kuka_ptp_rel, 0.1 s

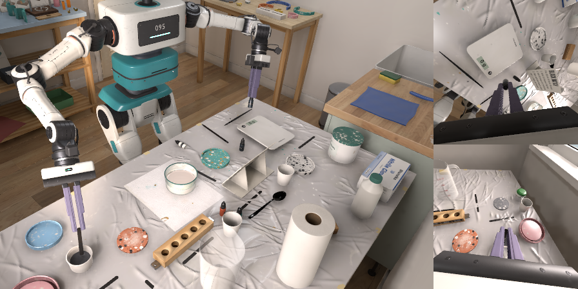R joints 59 71 -61 69 -117 46 22, 616 -638 138, 64 -27 -72, -33 -94 6, 9. L joints 65 62 -56 112 -93 80 -69, 481 225 186, 25 -35 -90, 86 -34 37, 14. Torso joints 337. Base. Camera 1277 -854 903, -54 60 -60, 70 71 8

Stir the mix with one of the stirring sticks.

R: PTP_REL {A1 1.34, A2 -2.20, A3 0.35, A4 -3.76, A5 0.59, A6 0.30, A7 -2.74}
R: GRIP(5.9)
L: PTP_REL {A1 -0.04, A2 0.24, A3 0.08, A4 0.27, A5 0.08, A6 -0.07, A7 0.05}
L: GRIP(9.9)
